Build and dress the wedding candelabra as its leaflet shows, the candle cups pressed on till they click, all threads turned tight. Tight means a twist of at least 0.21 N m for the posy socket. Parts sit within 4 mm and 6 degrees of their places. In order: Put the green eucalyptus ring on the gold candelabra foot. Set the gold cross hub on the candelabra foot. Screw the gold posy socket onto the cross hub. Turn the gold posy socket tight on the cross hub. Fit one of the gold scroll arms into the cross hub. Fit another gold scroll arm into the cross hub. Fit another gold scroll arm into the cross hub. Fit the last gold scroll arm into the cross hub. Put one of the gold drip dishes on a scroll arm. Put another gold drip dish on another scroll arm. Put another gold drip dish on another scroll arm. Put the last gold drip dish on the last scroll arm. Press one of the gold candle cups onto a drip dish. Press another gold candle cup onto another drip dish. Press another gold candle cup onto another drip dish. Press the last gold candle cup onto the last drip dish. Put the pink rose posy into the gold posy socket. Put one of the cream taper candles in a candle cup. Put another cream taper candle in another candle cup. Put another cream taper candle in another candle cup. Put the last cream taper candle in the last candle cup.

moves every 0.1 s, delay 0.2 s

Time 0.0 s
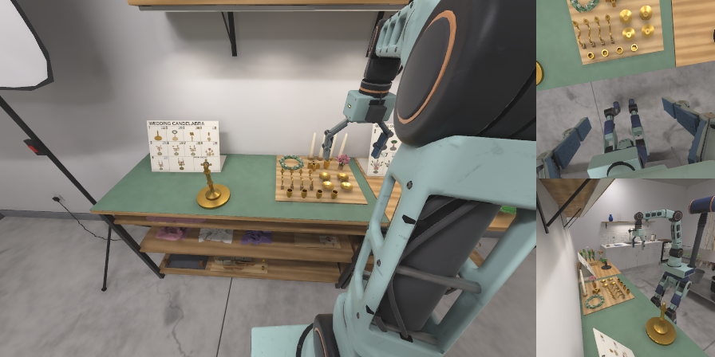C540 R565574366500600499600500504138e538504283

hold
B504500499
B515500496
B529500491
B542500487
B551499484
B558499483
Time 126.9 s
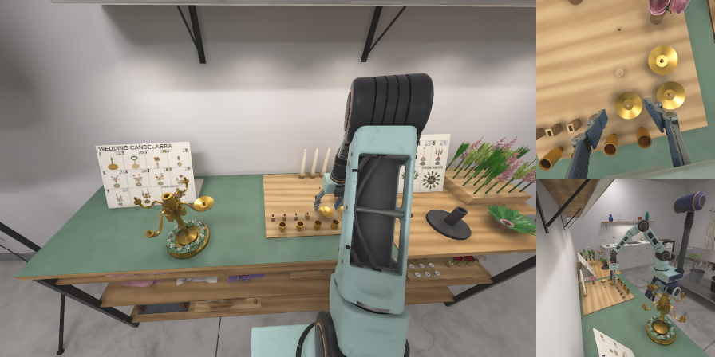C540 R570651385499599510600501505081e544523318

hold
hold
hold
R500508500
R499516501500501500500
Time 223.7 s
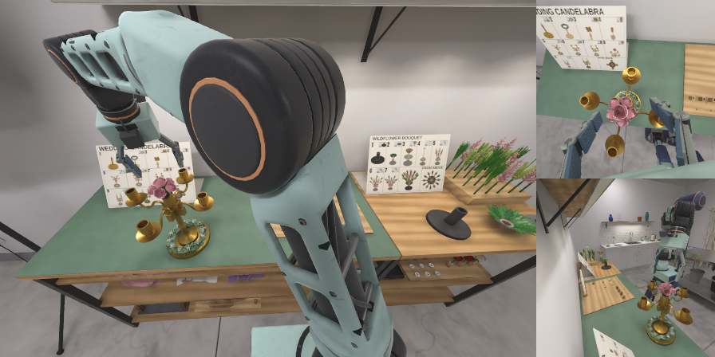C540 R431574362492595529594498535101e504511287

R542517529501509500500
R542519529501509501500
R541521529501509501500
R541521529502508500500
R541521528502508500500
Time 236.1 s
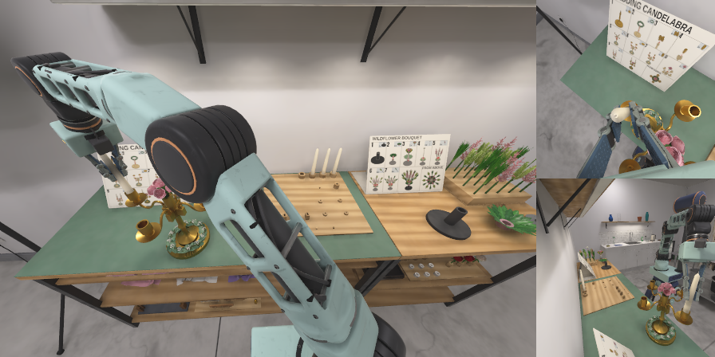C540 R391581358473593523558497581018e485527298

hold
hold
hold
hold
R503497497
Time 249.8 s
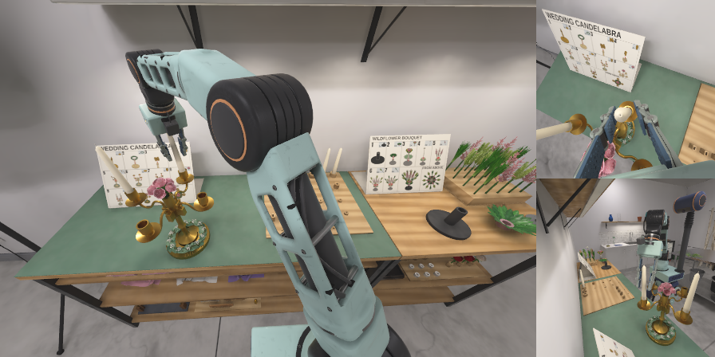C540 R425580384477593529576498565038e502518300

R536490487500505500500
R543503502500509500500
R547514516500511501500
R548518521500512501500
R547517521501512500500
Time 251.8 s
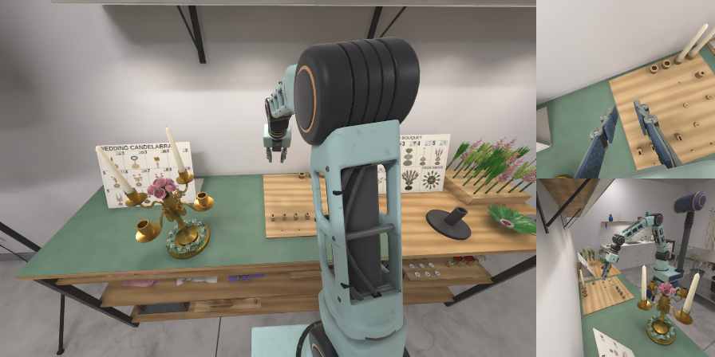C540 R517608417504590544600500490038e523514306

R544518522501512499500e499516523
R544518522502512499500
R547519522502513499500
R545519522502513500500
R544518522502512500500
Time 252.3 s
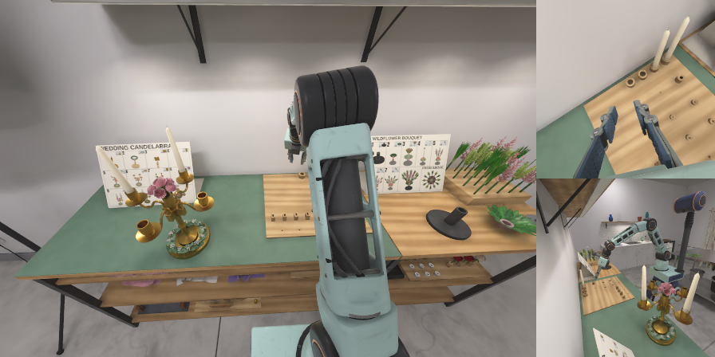C540 R542619429516588544595500468038e524523319

R547518522502512499500
R544517521502512499500
R540517519502511499500
R532513515502509499500
R521509510501506499500
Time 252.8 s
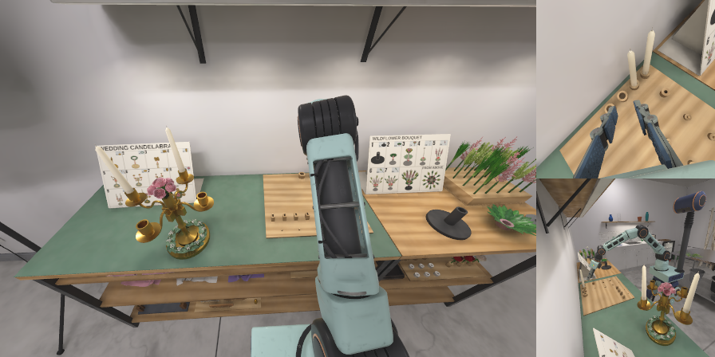C540 R569629441527587541584500445038e530537333

R512505506501503499500
R507502504501502500500
R504501502
hold
hold
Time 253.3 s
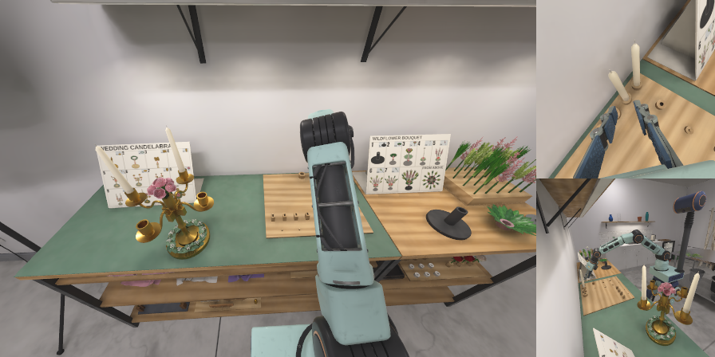C540 R576632445530587540580500439038e532543337

hold
R503504505
R506508511
R509511514
R510510514
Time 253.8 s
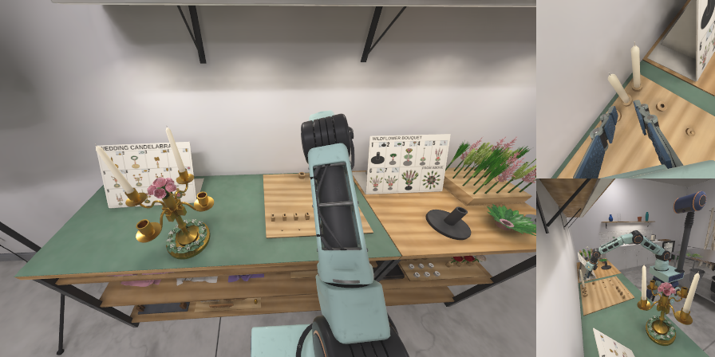C540 R577634448530587540580500439038e533546339

R511509513
R510510513
R509509512
R507507510
R504504506
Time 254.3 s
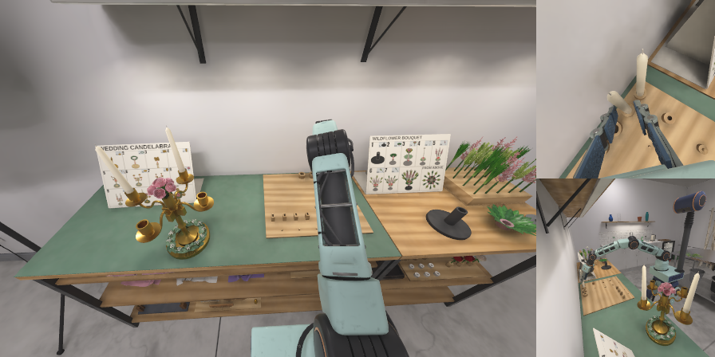C540 R583639455530587540580500439038e539557344

hold
hold
hold
R500500500500500500470
hold
hold
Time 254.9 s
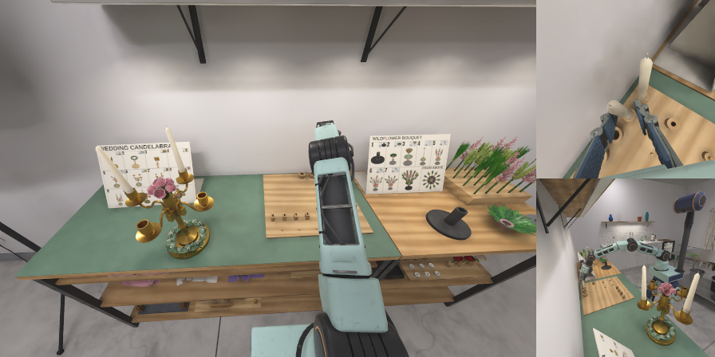C540 R583640456530587540580500439037e540559345

hold
hold
hold
R500495500
R500486500
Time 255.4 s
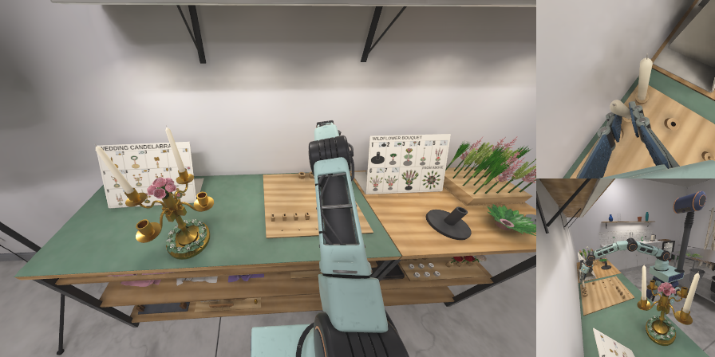C540 R583640456530587540580500439018e540559345

R496478499
R490474498500499500500
R478474497500498500500
R464475494500497500500
R454476492500496499500
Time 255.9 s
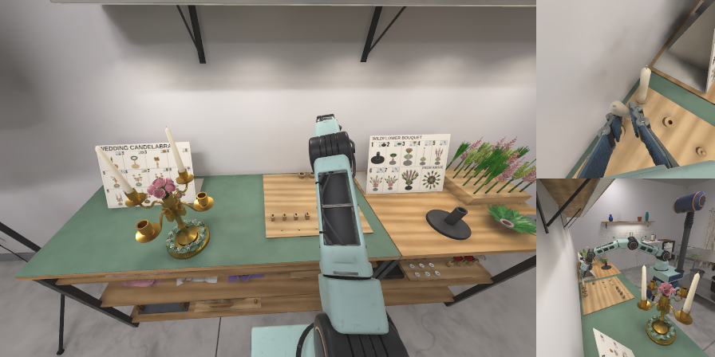C540 R579629455529587541581500441018e537553343

R451477490500496499500
R450479489500496500500
R450479487499496500500
R450479485499495500500
R451480484500495500500
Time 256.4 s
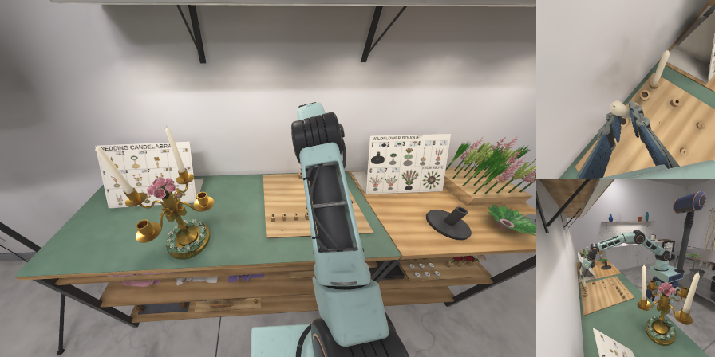C540 R555618450527586543585500447018e523539333

R451480483500495500500
R452479482500496500500
R452479480500495500500
R454479478499495500500
R455479476499495500500
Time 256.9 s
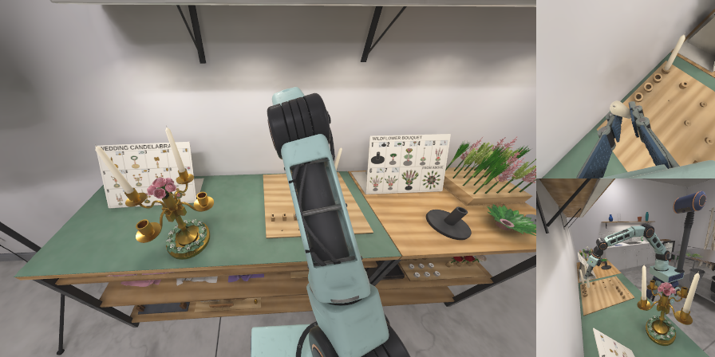C540 R528607441524585546589500454018e512528321

R456480475500495500500
R456479474500495500500
R457478472500495500500
R458479471500495500500
R460479469500495500500
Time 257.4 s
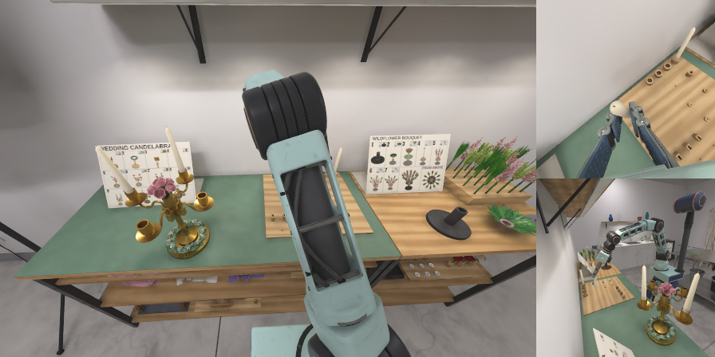C540 R504595428519585549593500463018e506520307

R461478468499495500500
R462478466499495500500
R463479465500496500500
R464480463500496500500
R466479461500495500500
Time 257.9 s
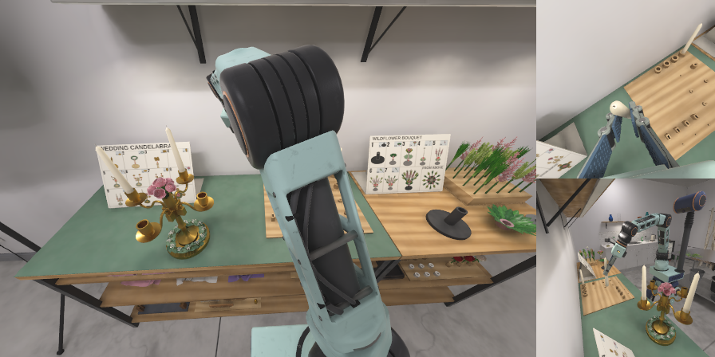C540 R480582408514585551596500473018e506513292

R468479461499495500500
R468479460499495500500
R469480459500495500500
R471480457500495500500
R473479456500496500500
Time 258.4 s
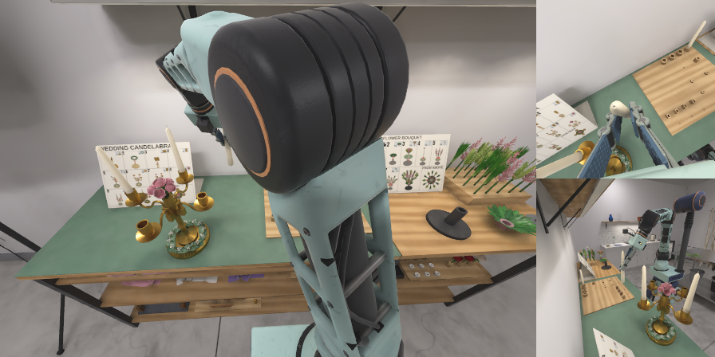C540 R464572389510585552598500481018e509508280

R472481455500496500500
R472484455499496500500
R472487455499496500500
R471491455500496500500
R470496455500496500500
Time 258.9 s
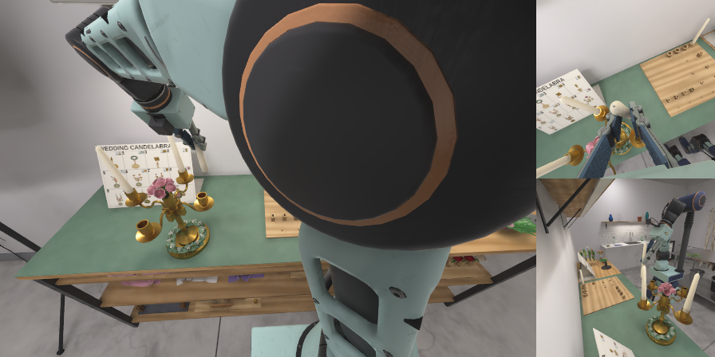C540 R449562364505584553599500490018e514505271

R469502455500497500500
R468507456500497500500
R467512458
R468517460499498500500
R471520466
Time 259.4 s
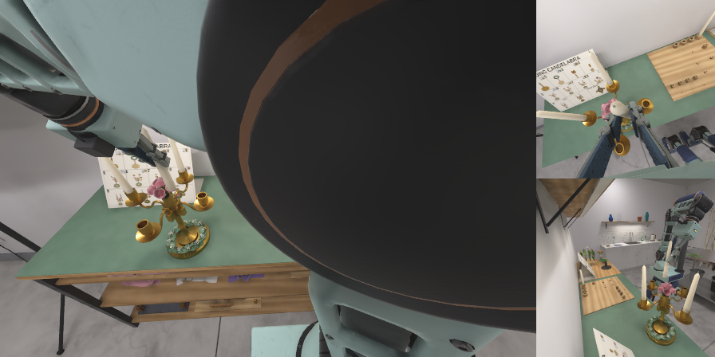C540 R430563337502584554600500496018e510505267

R477519474
R484514482
R490509489
R495505494
hold
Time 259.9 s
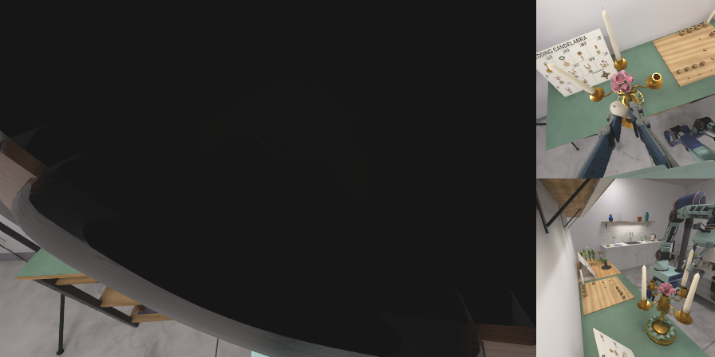C540 R420571325502584554600500497018e503508266

hold
R500500500
R500500500
hold
R501501500500500499500
R501503501499500498500
R500505501
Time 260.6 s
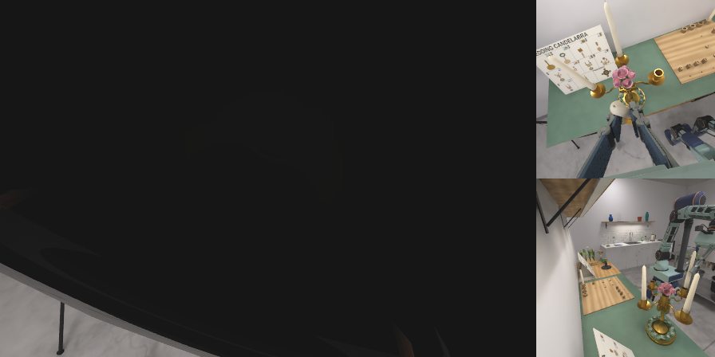C540 R419572324502584554600500497018e503508265

R500506501
R501507500
R501507500
R500504500
hold
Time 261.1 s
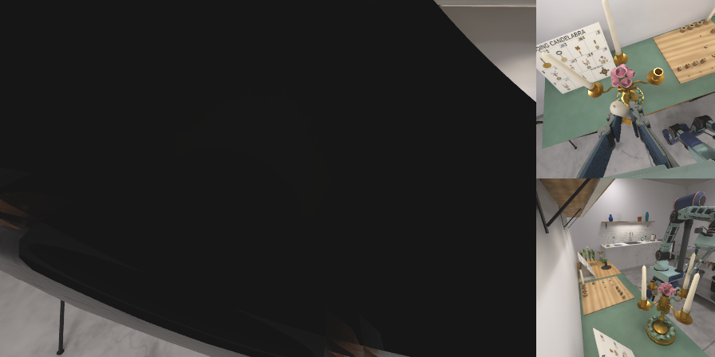C540 R419576324503585553600498497018e502508266

R500500500
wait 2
R500506500
R500512501
R500513501
R500510500
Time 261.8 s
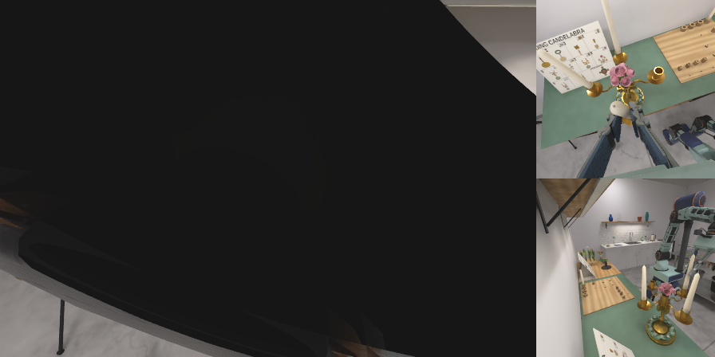C540 R419579325503585553600498497018e501508266

R500505500499500500500
R500502500
hold
hold
R500502500500500500520
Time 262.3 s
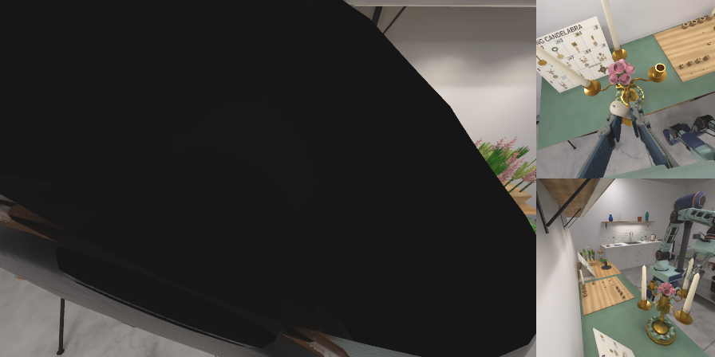C540 R419581325503585553600499497018e501509266

hold
hold
hold
hold
hold
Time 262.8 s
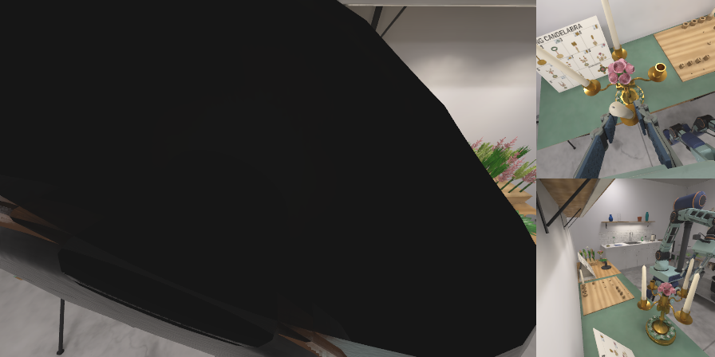C540 R419581325503585553600499497038e501509266

R500497495
R500493487
R500485478e505498500
R500476471e507497503
R502465473e507497503
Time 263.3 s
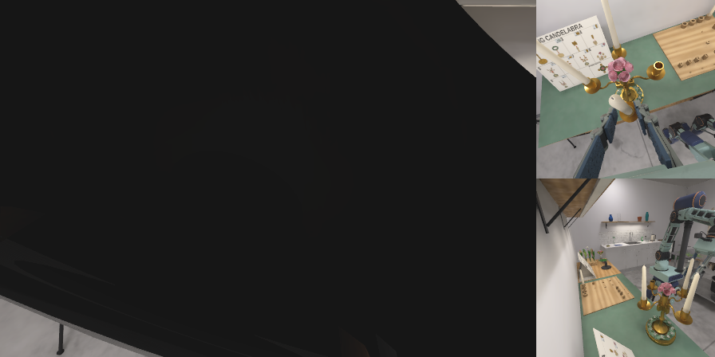C540 R419578319503585553600499498038e503508266

R504455479e506498501
R508450489e506498501
R514450499e508497502
R519459515e510496504
R521473533500501499500
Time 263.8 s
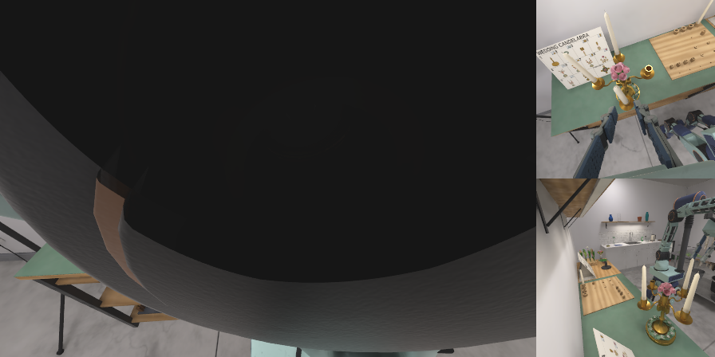C540 R422554311502585553600499497038e508506267

R521489546
R519501550500501500500
R519508549
R520512549
R520514549
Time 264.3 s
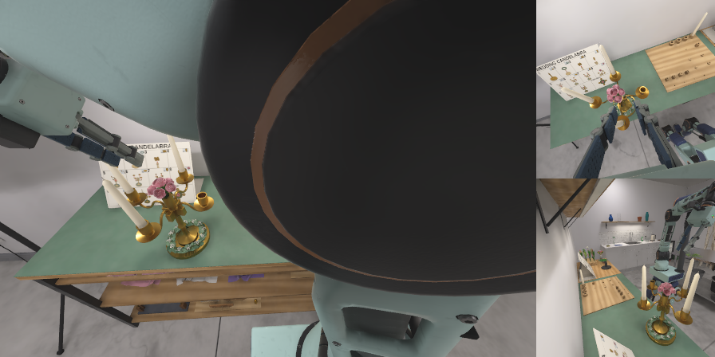C540 R433549333503585552600498496038e513505270

R521515548500501500500
R523516548
R524516547
R526517546
R527517545501501500500
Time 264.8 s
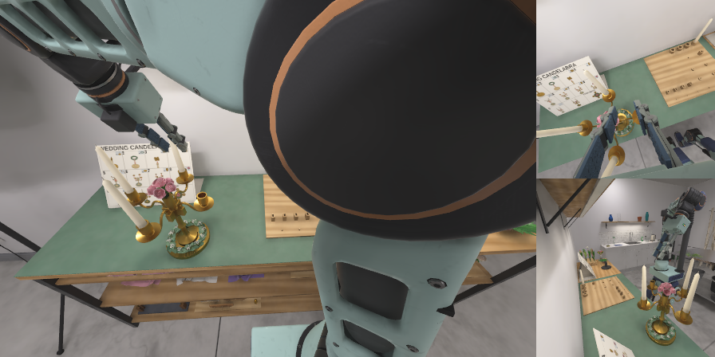C540 R447558362504586551600498495038e515505275

R528516543
R529516542500501501500
R532516542
R532517540
R533517538
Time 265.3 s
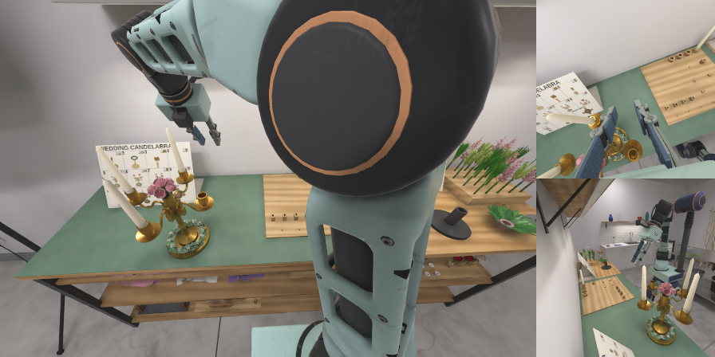C540 R461567383504586551600499494038e516506281

R535517538501501500500
R536517537
R538517535500501500500
R540518533
R541517532
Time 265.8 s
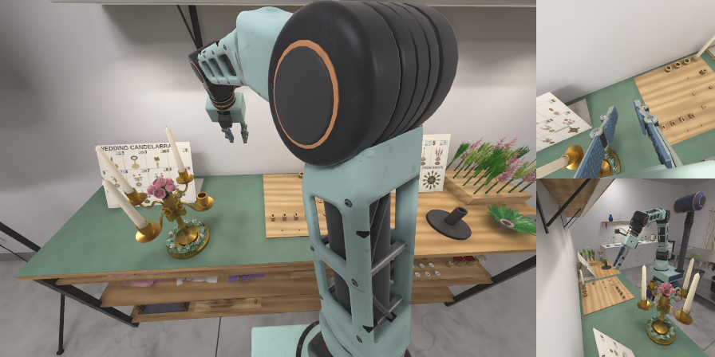C540 R483577405505586551600499492038e518508290

R542517529501501500500
R543517528
R543518526500501500500
R546518525
R546518523
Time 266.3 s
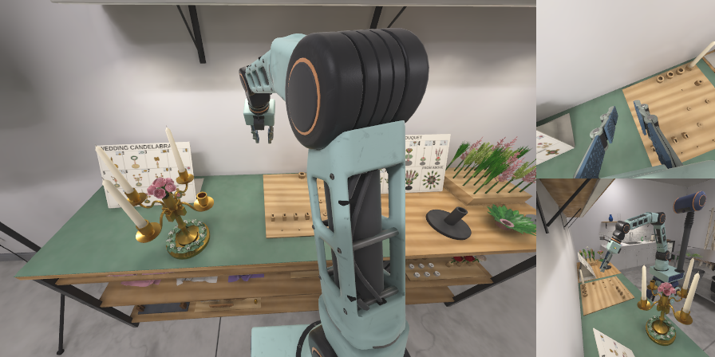C540 R506587421505586550600499491038e522512300

R547517521501501500500
R548516519
R548516517500501500500
R549517515
R550517514
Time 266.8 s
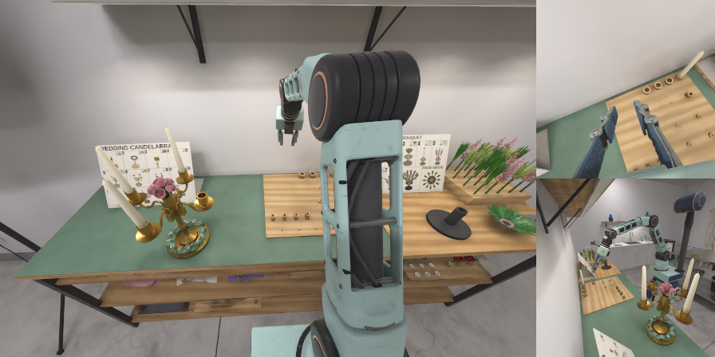C540 R530596431506586550599499490038e530516310

R550517512500501500500
R551517511
R551518510
R551521509501501500500
R549523508
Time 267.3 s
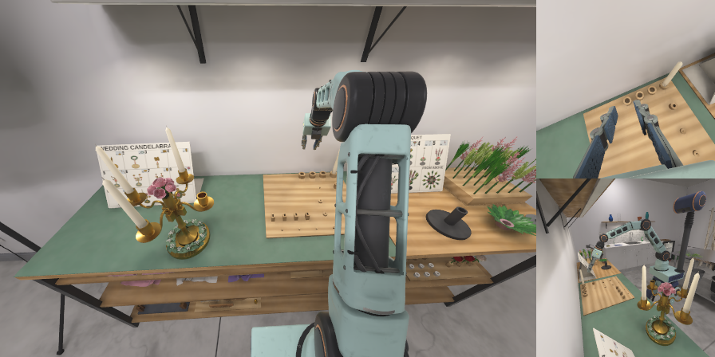C540 R560606438506587550599500489038e542522318

R548524507
R547526506
R546529505500501500500
R542531505
R537530505
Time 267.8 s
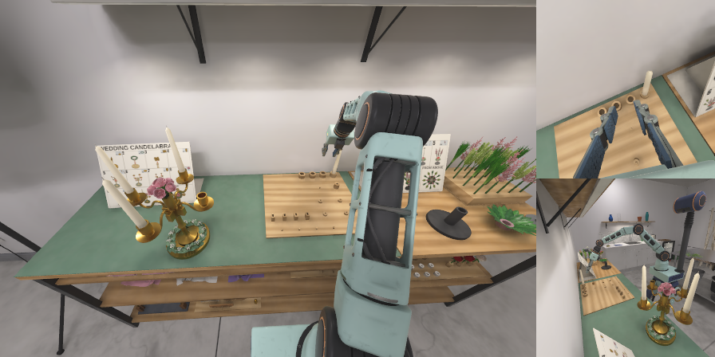C540 R586621441506587549599500487038e556532326

R529526504
R519519503
R510511502
R504506501
R502503500
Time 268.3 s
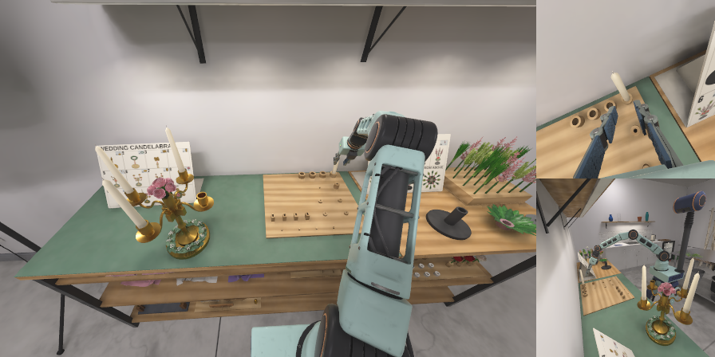C540 R597632443506587549599500487038e564542330

hold
hold
hold
R500503506
R500507513
R500511517
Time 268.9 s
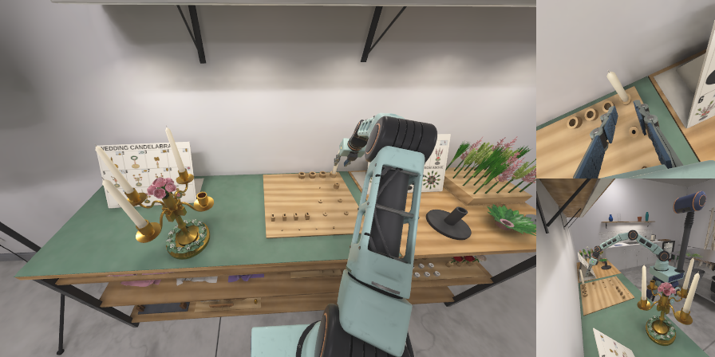C540 R598632443507587550599500487038e565543331

R501511518
R502510517
R503510517
R502508515
R502507512
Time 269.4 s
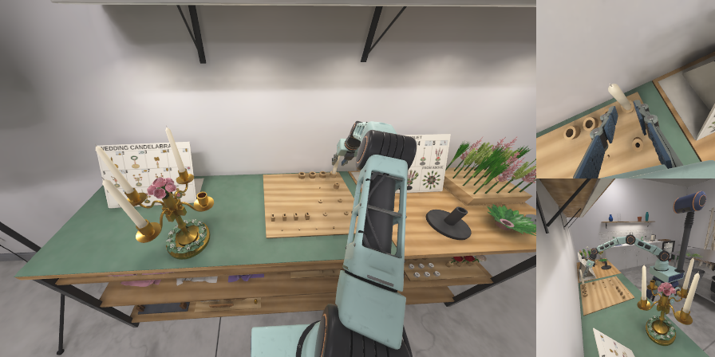C540 R598638453506587549599500487038e565556338

R501504507
hold
hold
hold
R500500500500500500470
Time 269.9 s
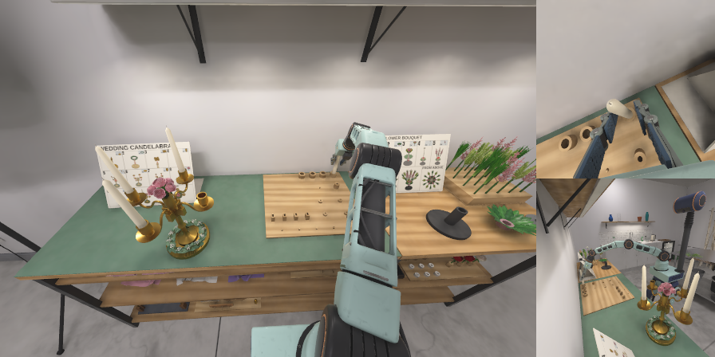C540 R599640456507587550599500487038e565561341

hold
hold
hold
hold
hold
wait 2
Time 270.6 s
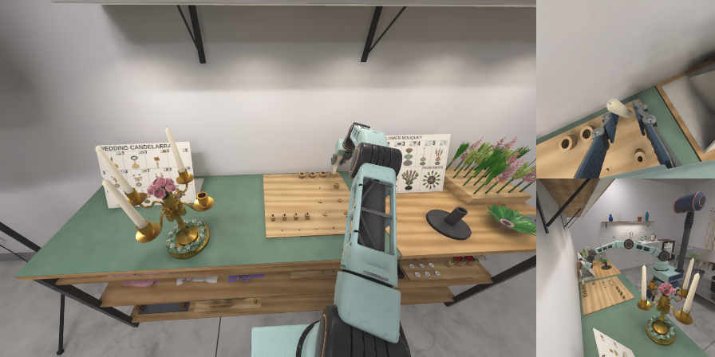C540 R599640456507587550599500487023e565561341

hold
hold
R500498500
R500490500
R499481500500499500500
R495475497500497500500
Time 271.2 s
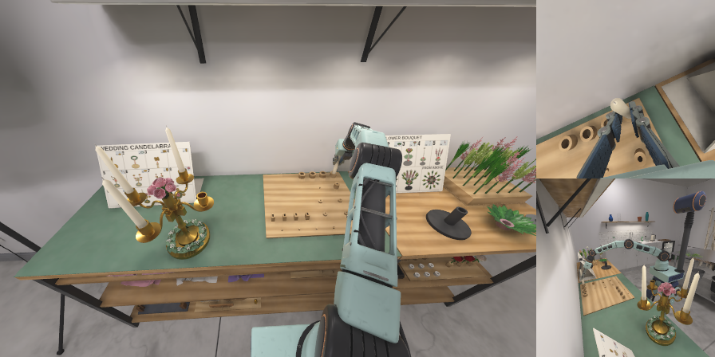C540 R599639456507587550599500487018e565561340

R488475491500495500500
R475474483500490500500
R464475475500484500500
R459477471500482500500
R458480470500481500500
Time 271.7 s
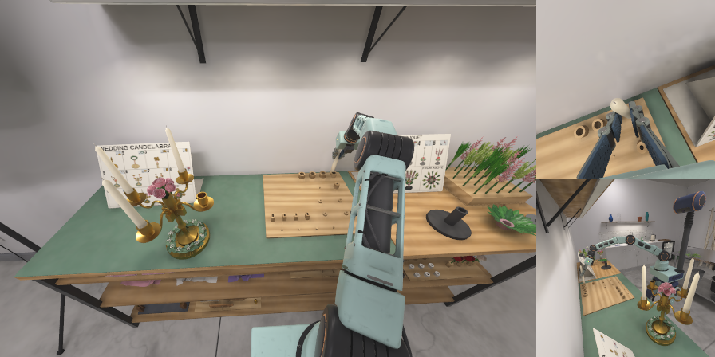C540 R589625450499586551600499503018e564544332

R456481470499480501500
R457481470499481501500
R457482470499481500500
R457482470500481500500
R456481469500480501500
